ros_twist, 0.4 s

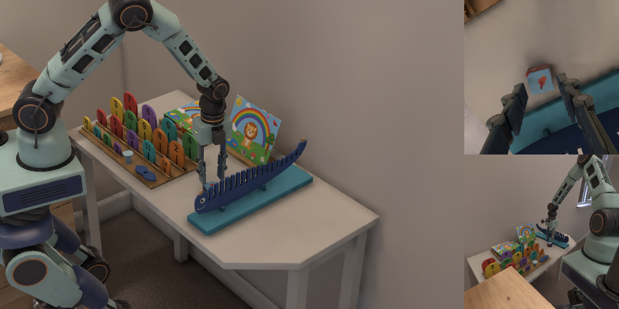R 465 -79 76, -1 1 -100, 100 0 -1, 44. Base. Camera -292 -1671 1312, 38 74 -55, 89 -45 1

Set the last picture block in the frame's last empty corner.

twist: {linear: {x: -0.006, y: -0.003, z: -0.033}, angular: {x: -0.01, y: 0.00, z: 0.01}}
gripper: {position: 0.044}
cmd_vel: {linear: {x: 0.000, y: 0.000}, angular: {z: 0.000}}
